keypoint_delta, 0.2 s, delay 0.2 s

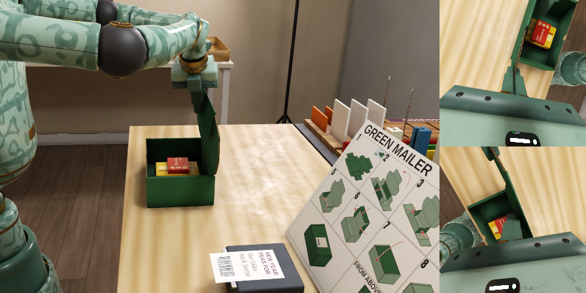R -42 346 1078, 9 95 30, 100 -8 -3, 0. L -49 359 1209, 13 89 -44, -96 1 -27, 2. Base. Camera 542, 2 39 92, 100 -4 0

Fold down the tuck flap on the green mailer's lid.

R489491496500498505509497504 L500503500504500502495500499 B500500500
